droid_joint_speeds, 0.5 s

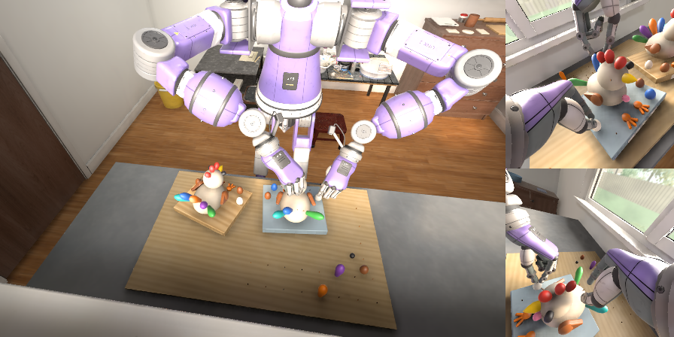R joints 109 32 -117 112 49 -29 62, 433 36 166, -7 19 -98, 69 71 9, 10, tips 15 29 125, 15 64 125, 7 44 74, -10 41 66. L joints 97 61 -128 128 8 -39 102, 357 135 76, -7 -25 -97, -97 24 0, 0, tips 15 -39 124, 16 -54 126, 6 -43 74, -10 -40 66. Torso joints 498. Base. Camera 911 -11 728, -69 -10 -72, -14 99 0

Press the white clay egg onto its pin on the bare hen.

[0.00, 0.00, 0.00, 0.00, 0.01, 0.00, 0.00, 0.89, 0.000, 0.000, 0.000, 0.000, 0.000, 0.000, 0.000, 0.000, 0.000, 0.000, 0.000, 0.000, -0.13, -0.02, 0.08, -0.07, -0.06, 0.02, 0.00, 1.00, 0.001, -0.009, -0.002, 0.003, 0.009, -0.003, 0.000, 0.000, -0.006, 0.000, 0.000, -0.005, -0.001, 0.000, 0.000, 0.000]
